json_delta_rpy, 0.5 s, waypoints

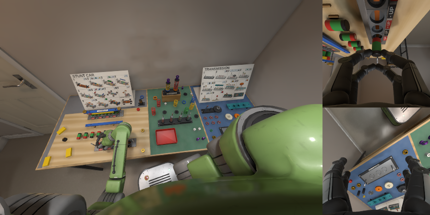R 112 -566 178, 0 0 -100, 68 73 0, 126, tips 18 -74 147, 18 74 147, -18 74 147, -18 -74 147. L 394 294 94, 17 74 -65, -97 23 0, 16, tips 18 16 147, 18 -16 146, -18 -7 143, -18 6 144. Base. Camera 99 -22 791, 52 -16 -84, -29 -96 0

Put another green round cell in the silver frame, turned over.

{"right": {"position": {"x": -0.6, "y": 0.0, "z": 0.1}}, "left": {"position": {"x": -2.2, "y": 1.8, "z": -3.8}, "rotation": {"roll": 1.2, "pitch": -0.4, "yaw": 2.2}, "grip": 0.02, "thumb": {"thumb_x": 0.0, "thumb_y": -4.5, "thumb_z": -2.0}, "index": {"index_x": 0.0, "index_y": 5.0, "index_z": -2.0}, "middle": {"middle_x": 0.0, "middle_y": -2.5, "middle_z": 1.0}, "ring": {"ring_x": 0.0, "ring_y": 2.5, "ring_z": 1.0}}, "base": {"forward": -0.1, "left": 0.2, "turn_left": 0.0}}
